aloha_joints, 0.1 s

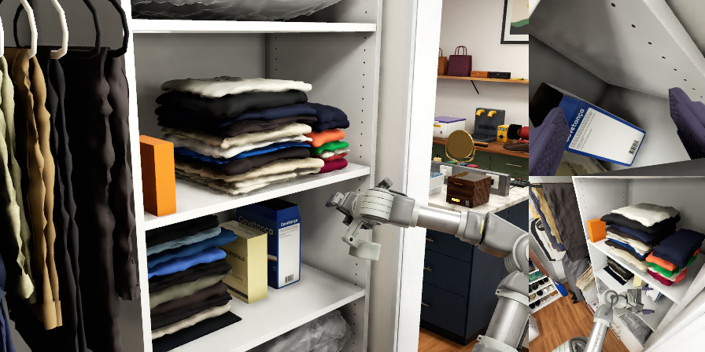R joints -81 -43 -52 110 -96 69 -72, 490 -180 1404, 80 -47 -37, -60 -58 -56, 94. Torso joints 138. Camera -425 895 1859, 73 -63 -25, -65 -76 -1
[-1.418, -0.753, -0.908, 1.917, -1.674, 1.202, -1.256, 1.00, 0.138]

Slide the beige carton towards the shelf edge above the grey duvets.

[-1.628, -0.824, -1.042, 1.980, -1.924, 1.077, -1.417, 1.00, 0.139]
